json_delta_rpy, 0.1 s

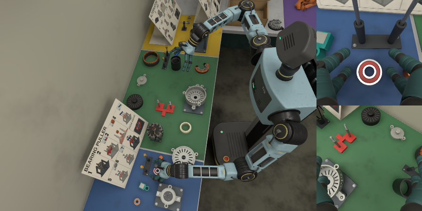R 493 -300 236, 61 28 -74, 42 -91 0, 112, tips 19 -80 123, 19 80 123, -19 80 122, -19 -80 122. L 667 301 30, 67 -17 -72, -25 -97 0, 61, tips 19 39 131, 19 -39 131, -19 -39 131, -19 39 131. Base. Camera 512 510 1198, 10 -47 -88, -99 1 -12

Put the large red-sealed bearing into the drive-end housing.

{}
